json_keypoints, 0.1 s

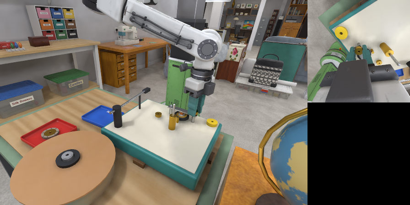R 513 415 919, 0 0 -100, 99 -14 0, 25. Base. Camera 981 618 1208, -67 -57 -47, -66 75 4
{"arm": {"points": [512.9, 415.0, 1039.0, 490.9, 418.5, 919.0, 535.2, 412.2, 919.0]}, "base": [0.0, 0.0, 0.000]}

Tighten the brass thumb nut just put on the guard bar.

{"arm": {"points": [513.4, 414.3, 1038.6, 505.4, 420.3, 918.6, 521.8, 408.8, 918.6]}}
